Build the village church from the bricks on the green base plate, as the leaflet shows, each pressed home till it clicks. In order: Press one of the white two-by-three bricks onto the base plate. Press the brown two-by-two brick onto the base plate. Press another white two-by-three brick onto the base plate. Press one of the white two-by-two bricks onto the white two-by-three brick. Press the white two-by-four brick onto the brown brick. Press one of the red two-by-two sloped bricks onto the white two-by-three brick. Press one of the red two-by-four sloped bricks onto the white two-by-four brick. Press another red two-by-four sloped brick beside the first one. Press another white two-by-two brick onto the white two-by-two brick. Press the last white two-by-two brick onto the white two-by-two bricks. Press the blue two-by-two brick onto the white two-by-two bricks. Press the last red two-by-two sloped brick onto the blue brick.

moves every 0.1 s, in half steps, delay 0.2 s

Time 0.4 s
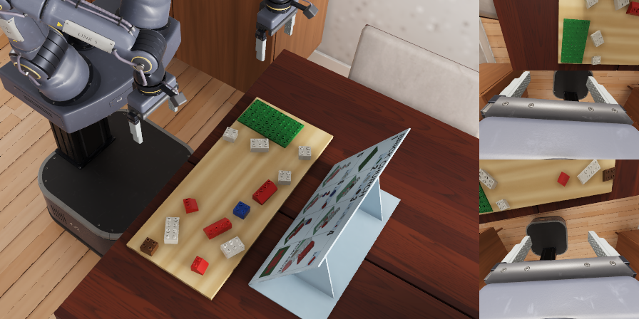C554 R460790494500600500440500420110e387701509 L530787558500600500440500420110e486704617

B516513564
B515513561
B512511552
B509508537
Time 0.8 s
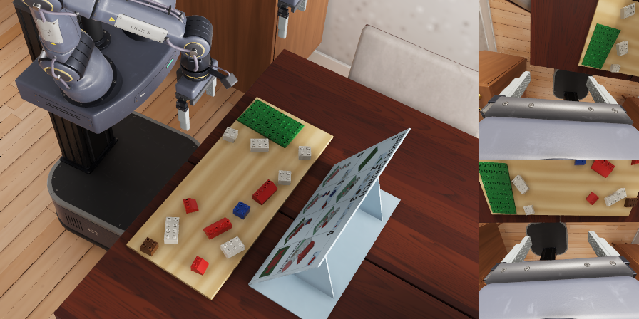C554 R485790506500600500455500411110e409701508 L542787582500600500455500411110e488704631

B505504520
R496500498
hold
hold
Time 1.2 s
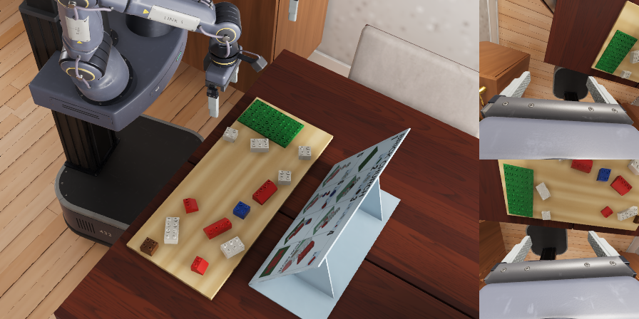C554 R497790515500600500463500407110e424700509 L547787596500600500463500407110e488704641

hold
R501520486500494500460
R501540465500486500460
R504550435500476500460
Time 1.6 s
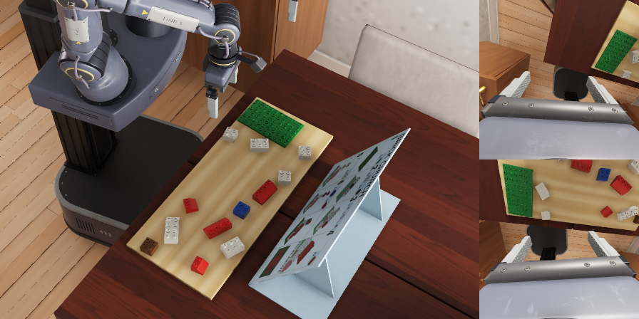C554 R496791513500600500465500406110e425701509 L546787595500600500463500407110e488704641

R506552411500468500500
R508550398500464500460
R508550398499462498460
R507550397499462498470
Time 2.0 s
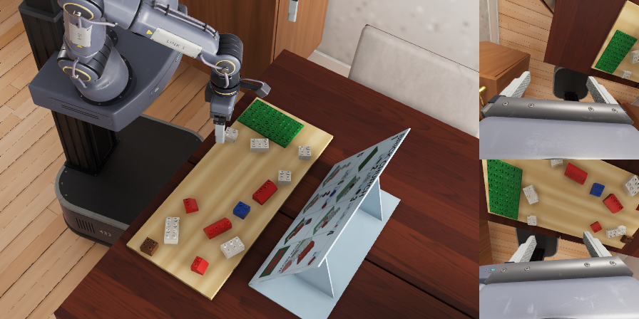C554 R498801499500600500482500402085e429703505 L546787595500600500463500407110e488704641

R508548398499462498500
R508548398500462500500
R509550400500462500500
R508550398499460498500
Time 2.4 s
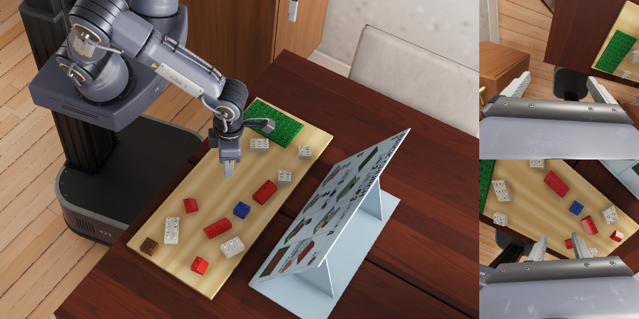C554 R500812477500600500509500400048e435710497 L546787595500600500463500407110e488704641

R509548400499462498500
R508548401497462499500
R508550405497464499500
R506550427499472498500
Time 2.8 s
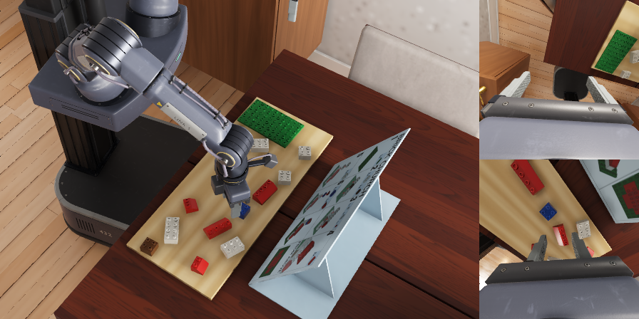C554 R502823455500600501537501407048e441721486 L546787595500600500463500407110e488704641

R504544454500482500500
R502528480
R501508495
hold
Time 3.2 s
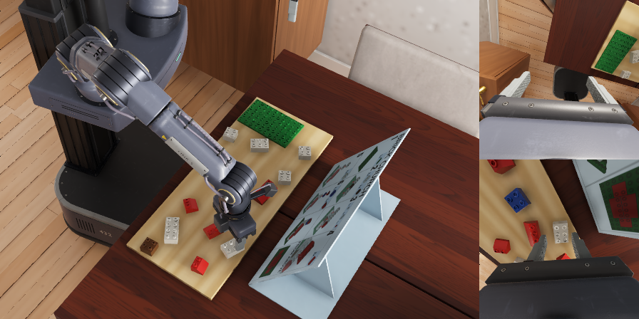C554 R503833441499600501553501415048e446734476 L546787595500600500463500407110e488704641

R499496503499500498500
hold
hold
hold
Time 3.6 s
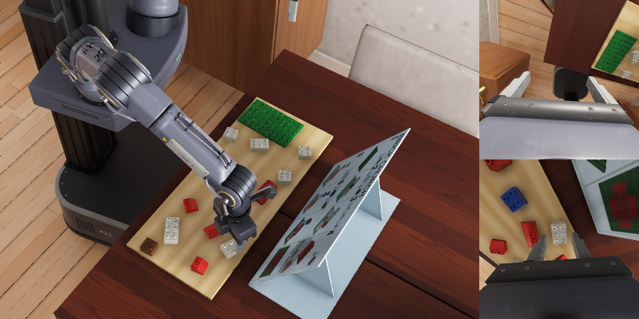C554 R503833441500600500553500415048e446734476 L546787595500600500463500407110e488704641

hold
hold
R498496504
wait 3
R497512499
R496526498
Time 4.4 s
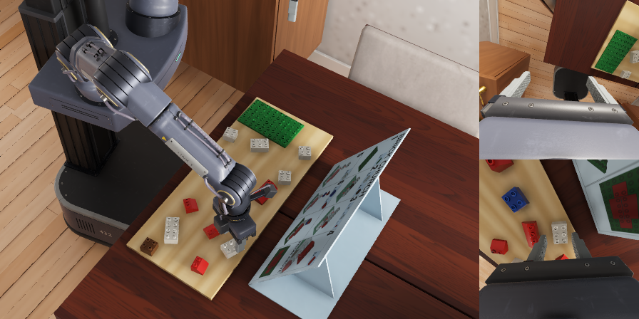C554 R503833441500600500553500415048e446734477 L546787595500600500463500407110e488704641

R496534498
R498530501500500500492
R498522501
R498512501
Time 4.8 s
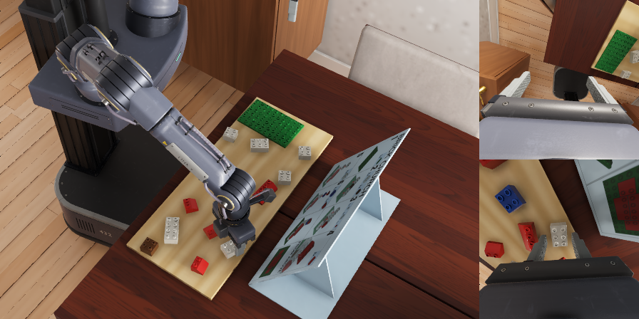C554 R503838441500600500553500415048e447736475 L546787595500600500463500407110e488704641

hold
R499500503
R499498503500500500461
hold
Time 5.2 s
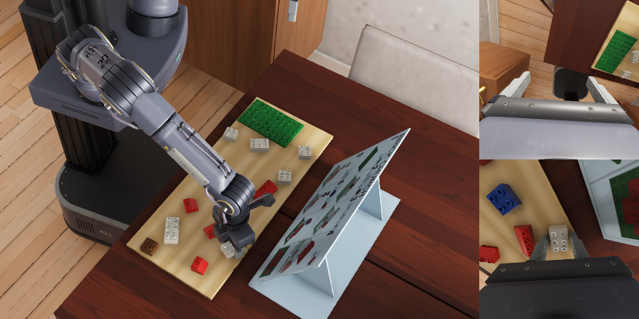C554 R503841441500600500553500415040e448738475 L546787595500600500463500407110e488704641

hold
hold
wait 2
R505464516498506501500
R511434535498512501500
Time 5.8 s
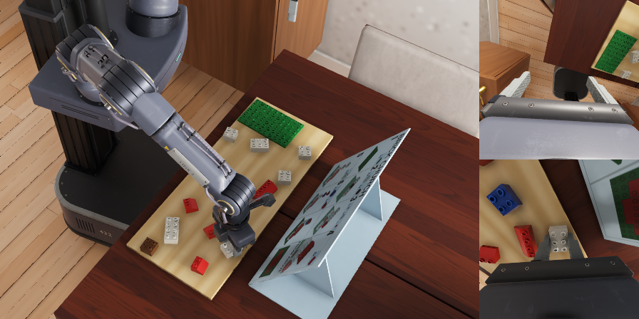C554 R503841441500600500553500415031e448738475 L546787595500600500463500407110e488704641

R524432565500522500500
R531450590500532500500
R537468601500536500500
R536478602500538500500
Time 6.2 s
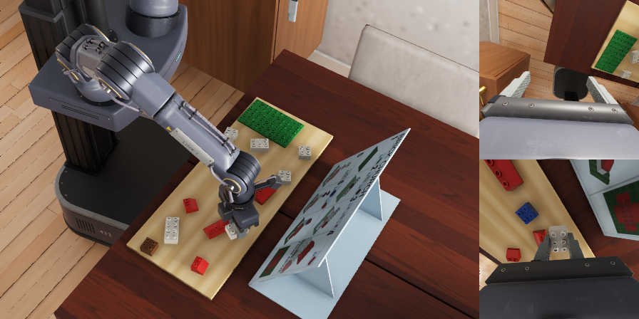C554 R507830450500600500543500409031e447731480 L546787595500600500463500407110e488704641

R535488600500538500500
R536494599500536500500
R538500603502536499500
R536504599502536499500
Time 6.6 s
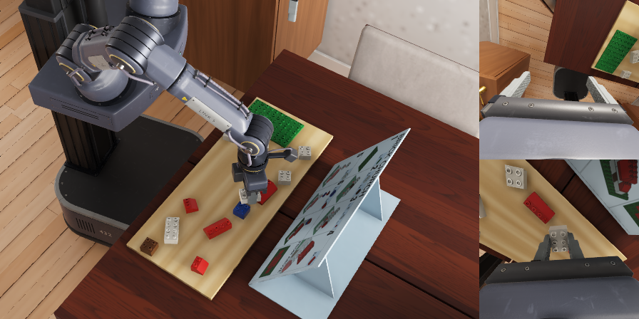C554 R514826472500600499516499401031e452723490 L546787595500600500463500407110e488704641

R535504600500538500500
R536506602500538500500e538500545
R536508602500538500500
R535510597502536499500
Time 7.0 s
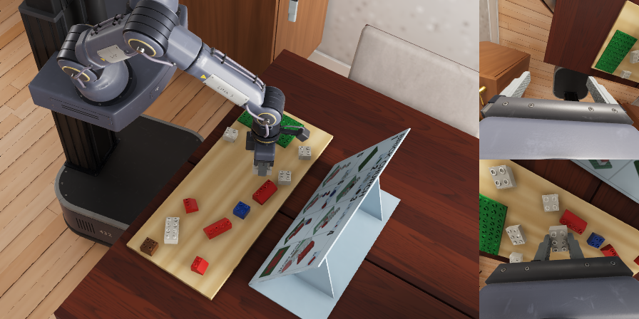C554 R522827493500600500489500401031e459721500 L546787595500600500463500407110e488704641

R536510599502536499500
R534510598500538500500
R537510604500538500500
R534510596500536500500
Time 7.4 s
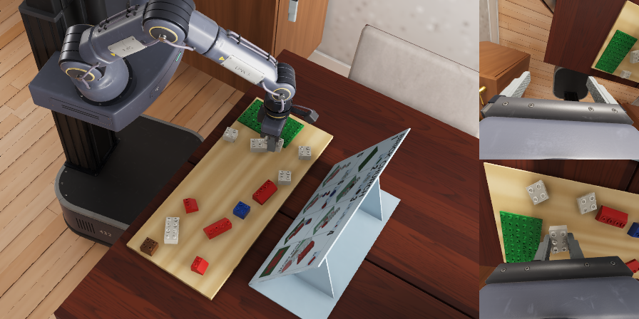C554 R530830514500600500464500407031e467722510 L546787595500600500463500407110e488704641

R526512573500528500500
R515512547499518498500
R506506522501508497500
hold
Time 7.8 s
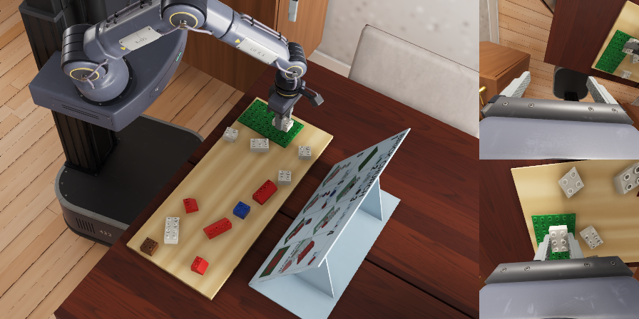C554 R537833531499600500443500418031e475725523 L547787595500600500463500407110e488704641

hold
hold
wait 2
R498500497
hold
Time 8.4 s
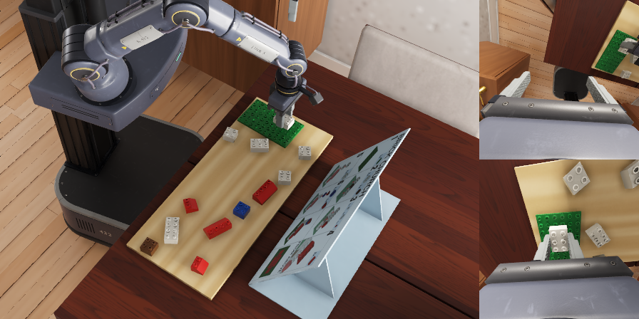C554 R537833533501600500441501419031e476725525 L546787595500600500463500407110e488704641

hold
hold
R498508501500502500500
R498516501
R497520499
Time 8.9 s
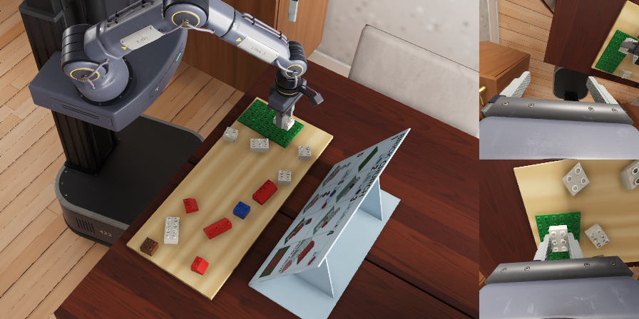C554 R537833533501600500441501419031e476726525 L546787595500600500463500407110e488704641

R499518498
R500516500
R500510500
hold
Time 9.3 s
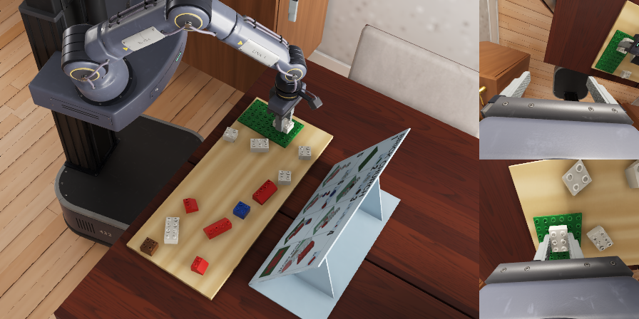C554 R537837533500600500441500419031e478728525 L546787595500600500463500407110e488704641

R496500500
hold
R496500498
R497500499
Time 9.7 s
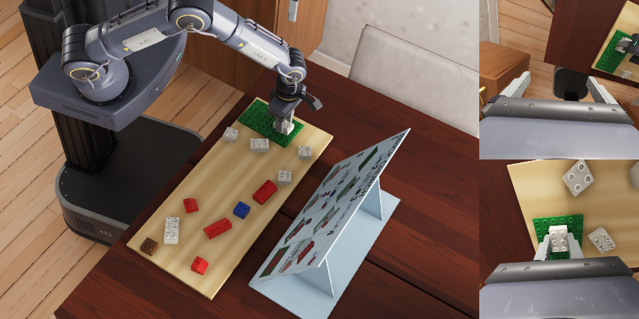C554 R537839533500600500441500419031e478728525 L546787595500600500463500407110e488704641

R497504499
R498512501 L497498499
R498520501
R498522501
hold
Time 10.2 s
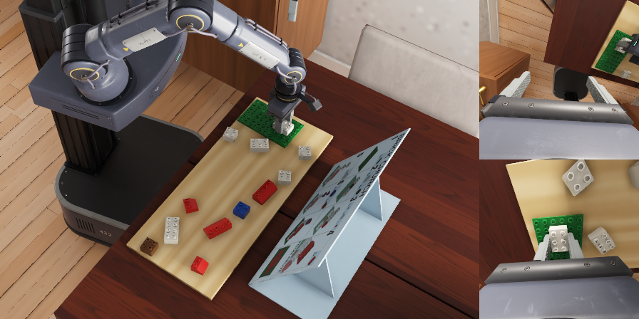C554 R537839533501600500441500419031e479729525 L546787595500600500463500407110e488704641

hold
R497508499500500500510
R497500499500500500514
hold
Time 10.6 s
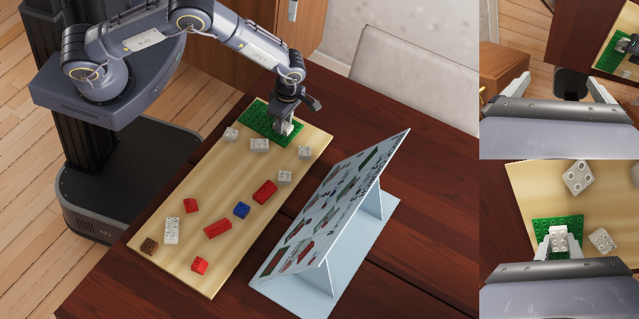C554 R537840533501600500441500419031e479729526 L546787595500600500463500407110e488704641

R498498501
hold
R498492501
R497472499
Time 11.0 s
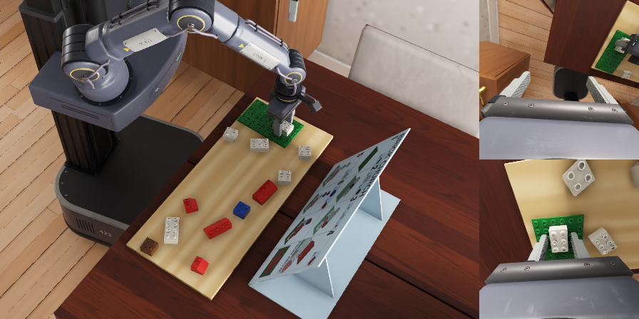C554 R537840533500600500441500419045e479729526 L547787595500600500463500407110e488704641

R495450496500500500503
R482448480
R461460460500498500500
R443472438
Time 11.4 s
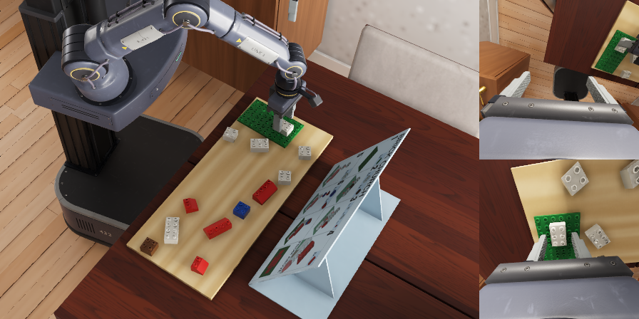C554 R537833532501600500441500419048e476726525 L546787595500600500463500407110e487704641

R431480424500496500500
R425488418
R426492420501496502500
R427496422
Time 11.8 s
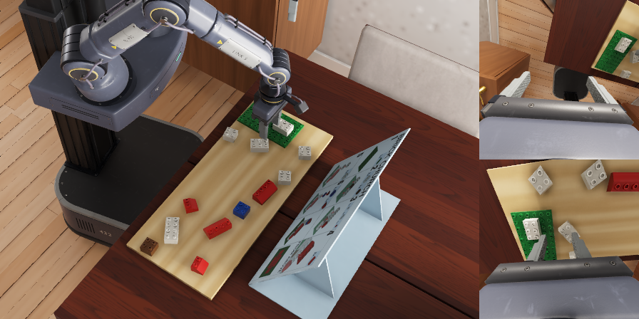C554 R525828519501600500443500418048e467718518 L546787595500600500463500407110e487704641

R426500423500496500500
R426502423
R428502424498496501500
R427504422
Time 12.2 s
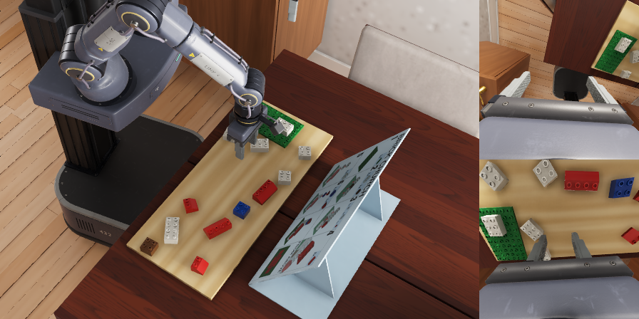C554 R510827502501600501445501417048e456713509 L546787595500600500463500407110e488704641

R426504420500496500500
R427504422
R427506422500498500500
R428506424498496501500
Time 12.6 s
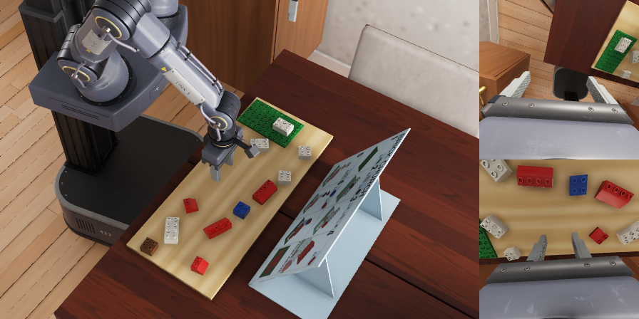C554 R494828485501600500447501415048e445711501 L546787595500600500463500407110e488704641

R426506420
R428506424500498500500
R427506422500498500500
R427506422500496500500
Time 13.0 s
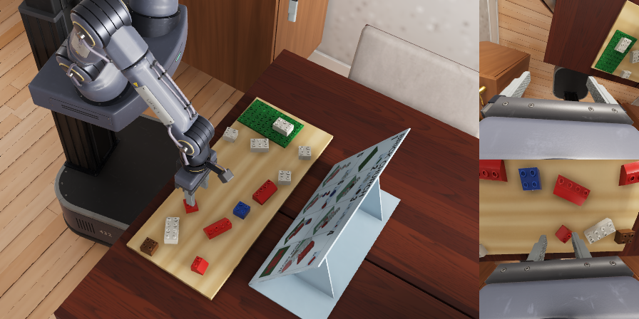C554 R479830469500600500449500414048e436711495 L546787595500600500463500407110e488704641

R428506424500496500500
R427506422498496501500
R429506425
R446506443500498500500
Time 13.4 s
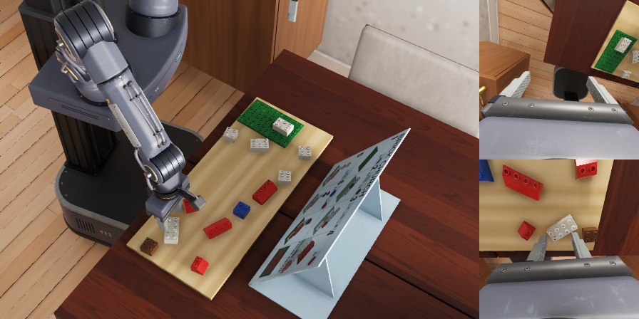C554 R464832452500600501451501413048e429713489 L546787595500600500463500407110e488704641

R466506464500498500500
R484504484
hold
hold
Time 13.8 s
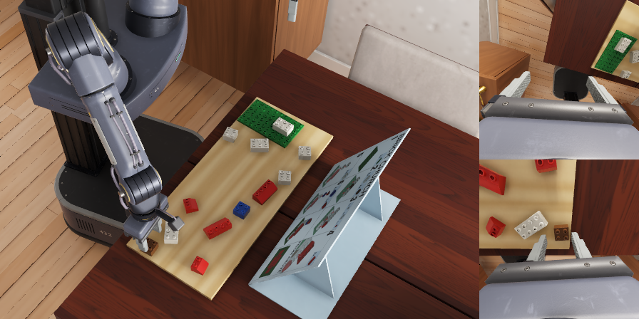C554 R454833441500600500452500412048e425716484 L546787595500600500463500407110e488704641

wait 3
R499498503
hold
R499498503
R499498503
hold
R499500503
R497512502500502500500
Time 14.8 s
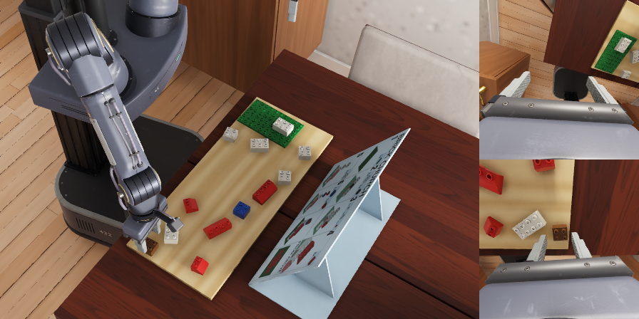C554 R454833441500600500452500412048e425716484 L546787595500600500463500407110e488704641

R494526501
R494532501500502500500
R498528501500500500492
R498520501500500500500
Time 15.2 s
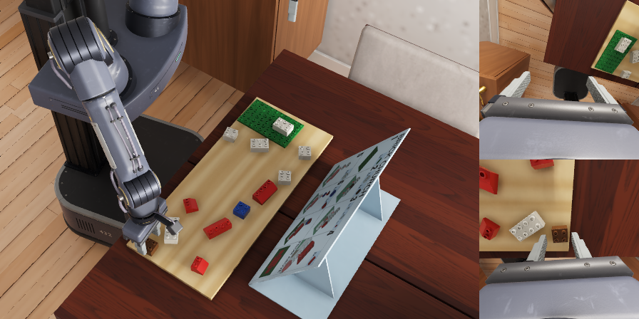C554 R454837441500600500452500413048e426718483 L546787595500600500463500407110e488704641

R500510500
hold
R499500503
R499498503500500500460
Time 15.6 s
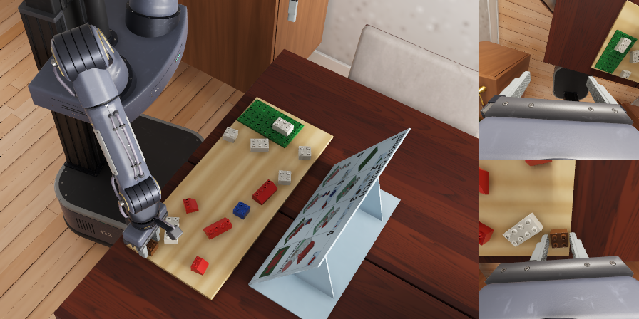C554 R454841441500600500451500413040e427720481 L546787595500600500463500407110e488704641

hold
R498498501
hold
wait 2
R506464510
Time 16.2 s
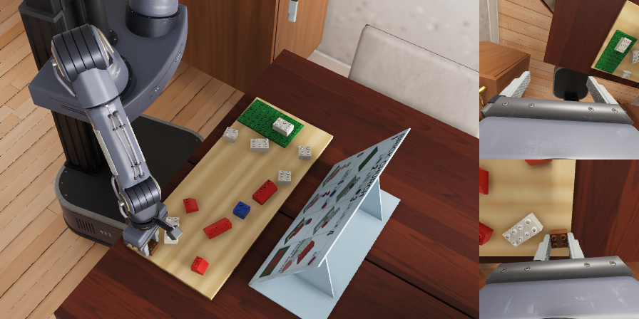C554 R453841441500600500451500413031e427720480 L546787595500600500463500407110e488704641

R515434522
R532430544498502501500
R548450567500504500500
R561466582
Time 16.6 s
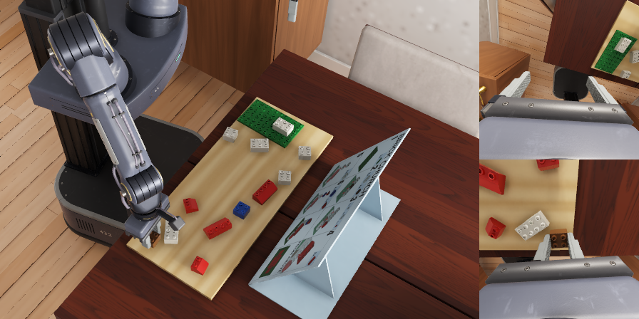C554 R456833444500600500451500413031e426716484 L546787595500600500463500407110e488704641

R566476587500502500500
R568484590500504500500
R568490590
R565496589502502499500
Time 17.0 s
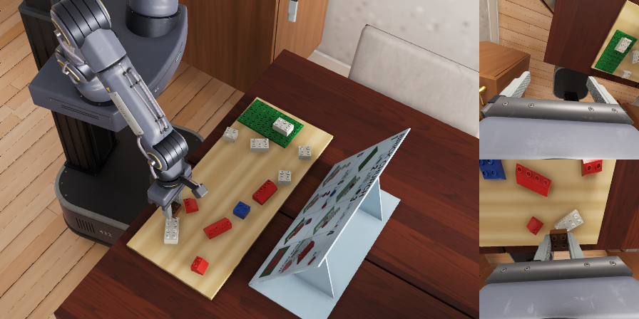C554 R469826461500600500449500414031e427710493 L546787595500600500463500407110e488704641

R565500589502504499500
R565502589e539502516
R568502590500502500500
R568504590500504500500
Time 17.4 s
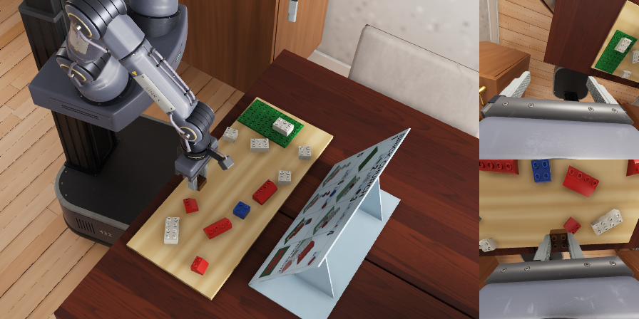C554 R485826482500600500447500415031e436708499 L546787595500600500463500407110e488704641

R568504590
R568506590502504499500
R567506588
R568508590500502500500
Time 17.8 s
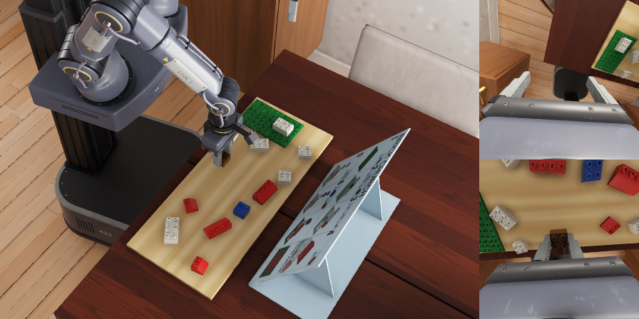C554 R498827498499600500445500416031e445709504 L546787595500600500463500407110e488704641

R566508591499504498500
R565508589
R566506587502504499500
R567506588
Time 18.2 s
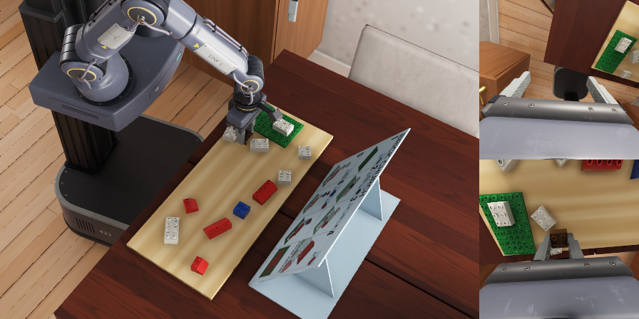C554 R512829518500600500443500418031e457713513 L546787595500600500463500407110e488704641

R562508584500502500500
R547508565499502498500
R532506544
R514504520
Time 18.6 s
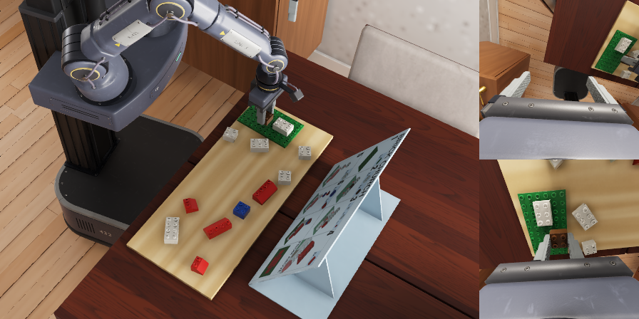C554 R526831536499600500441500419031e469718523 L546787595500600500463500407110e488704641

hold
hold
hold
R499498498
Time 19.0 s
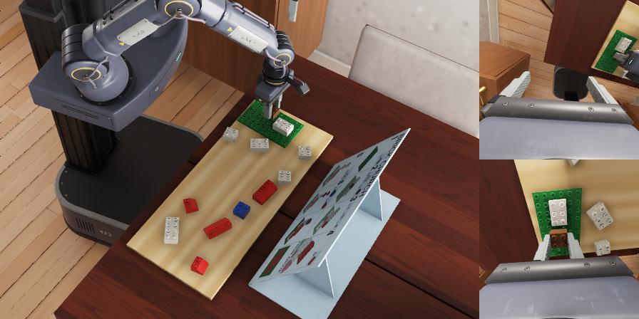C554 R529832540500600500441500419031e472720527 L546787595500600500463500407110e488704641

R499500498
R497510499
R496522498
R498528497
R499528498
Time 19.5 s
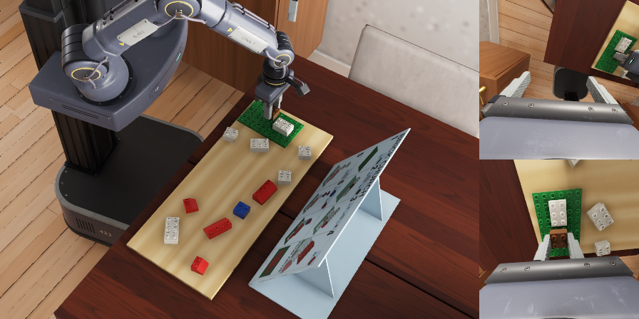C554 R529832540500600500441500419031e472721527 L546787595500600500463500407110e488704641

R500520500
R497510499
hold
R499500498
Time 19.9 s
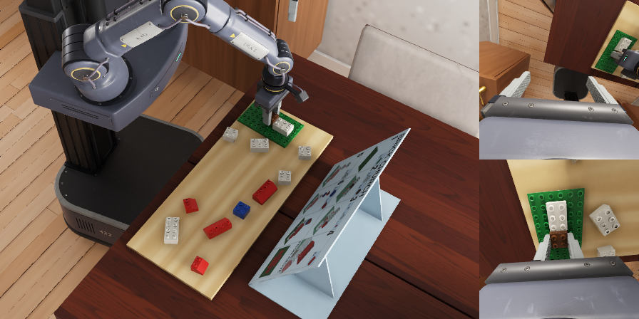C554 R529838539500600500441500419031e475724527 L546787595500600500463500407110e488704641

hold
R501500502
R498502501
R498504501
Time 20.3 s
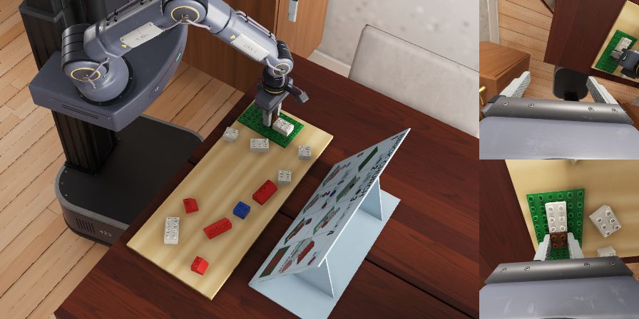C554 R529839539500600500441500419031e475724527 L546787595500600500463500407110e488704641

R497512499
R497518499
R497516499
hold
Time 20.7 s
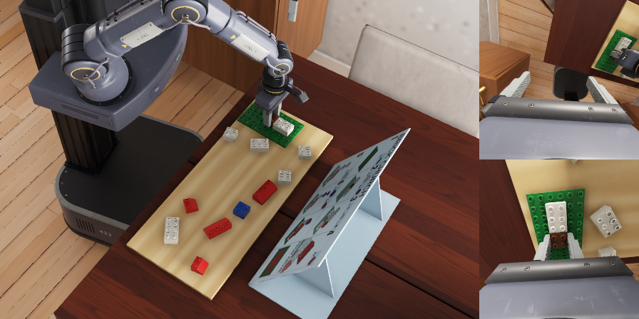C554 R529839539500600500441500419031e476724527 L546787595500600500463500407110e488704641

hold
R497506499500500500510
R497500499501500502514
R497498499
hold
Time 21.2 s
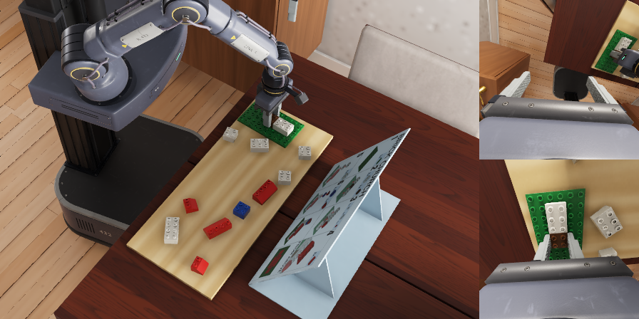C554 R529840539500600500441500419031e476725527 L546787595500600500463500407110e488704641

hold
hold
hold
R498494501
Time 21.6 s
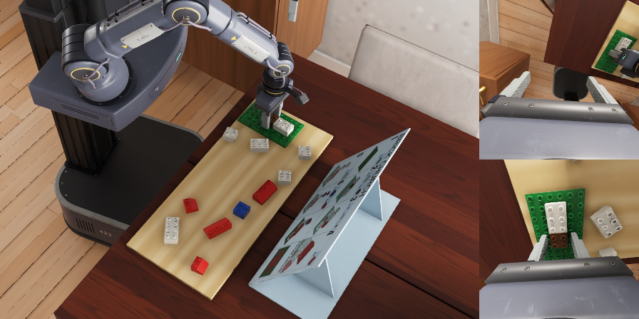C554 R529840539499600501441500419045e476725527 L546787595500600500463500407110e488704641

R497472499
R495450496499496498503
R493450488499488498500
R489462476500480500500
R487480469500474500500
